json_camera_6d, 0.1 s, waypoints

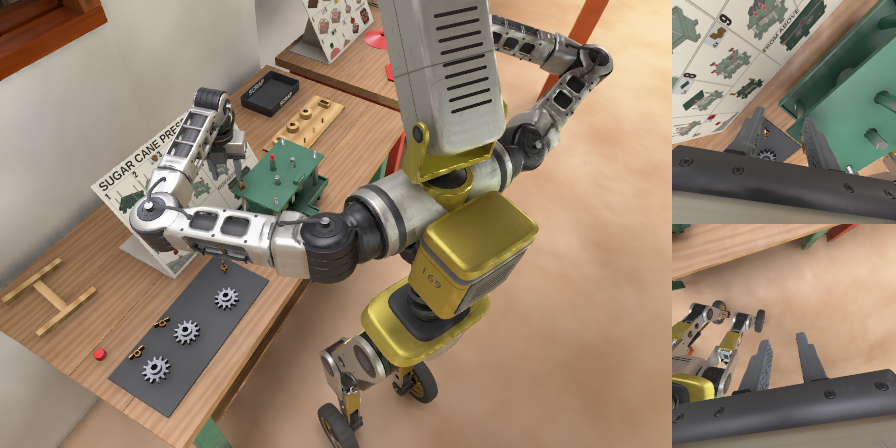R 274 -315 1109, -5 61 79, 50 -67 55, 30. L -268 -122 1058, -5 61 79, 100 0 6, 45. Base. Camera 975, 5 -61 -79
{"right": {"position": [0.274, -0.315, 1.109], "rotation": [-0.863, -0.425, 0.272, 0.502, -0.670, 0.547], "gripper": 0.030}, "left": {"position": [-0.268, -0.122, 1.058], "rotation": [-0.035, -0.790, 0.612, 0.998, 0.003, 0.061], "gripper": 0.045}, "base": [0.000, 0.000, 0.000]}

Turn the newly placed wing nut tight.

{"right": {"position": [0.273, -0.315, 1.109], "rotation": [-0.860, -0.428, 0.277, 0.507, -0.663, 0.551], "gripper": 0.030}, "left": {"position": [-0.248, -0.117, 1.055], "rotation": [-0.036, -0.793, 0.608, 0.998, 0.003, 0.062], "gripper": 0.047}, "base": [0.000, 0.000, 0.000]}
